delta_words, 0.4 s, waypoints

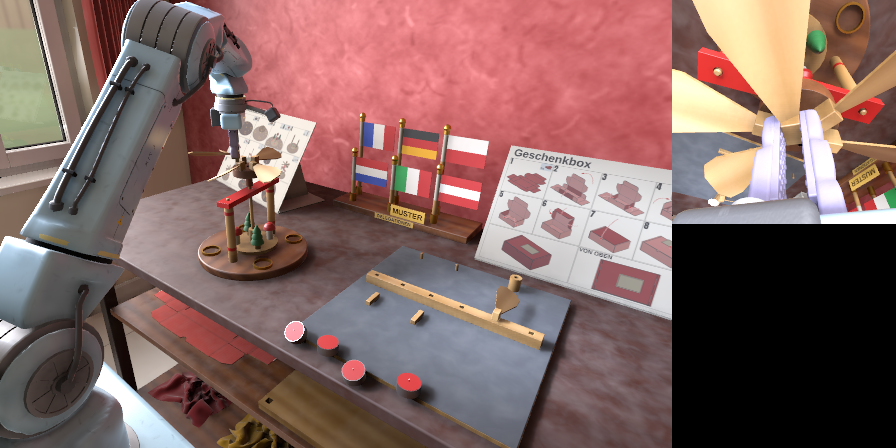R -221 237 914, 1 100 0, -12 1 99, 11. Base. Camera 500, 1 41 91, 100 -3 0

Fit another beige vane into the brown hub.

R left 1 down 6 close 11
